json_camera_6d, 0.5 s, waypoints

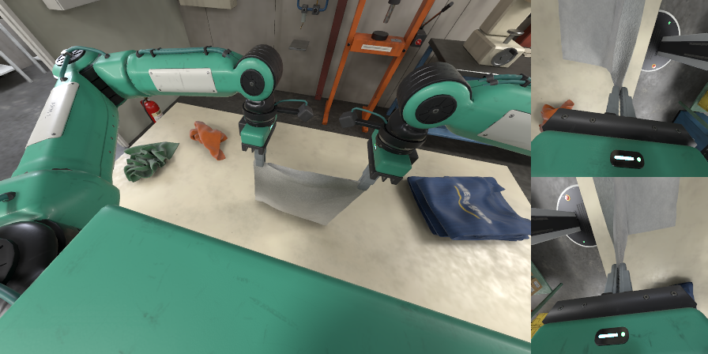R 232 15 417, -2 63 77, 30 -73 61, 3. L -13 -44 464, -1 64 77, -29 73 -62, 4. Base. Head 17 54. Camera 1491, 0 -58 -82
{"right": {"position": [0.232, 0.015, 0.417], "rotation": [-0.954, -0.245, 0.175, 0.300, -0.735, 0.609], "gripper": 0.003}, "left": {"position": [-0.013, -0.044, 0.464], "rotation": [0.956, 0.232, -0.180, -0.293, 0.730, -0.617], "gripper": 0.004}, "base": [0.000, 0.000, 0.000], "head": [0.302, 0.951]}

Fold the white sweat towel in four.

{"right": {"position": [0.218, 0.083, 0.430], "rotation": [-0.954, -0.243, 0.177, 0.295, -0.638, 0.711], "gripper": 0.003}, "left": {"position": [-0.027, 0.025, 0.477], "rotation": [0.956, 0.231, -0.179, -0.288, 0.635, -0.717], "gripper": 0.005}, "base": [0.000, 0.000, 0.000], "head": [0.301, 0.951]}
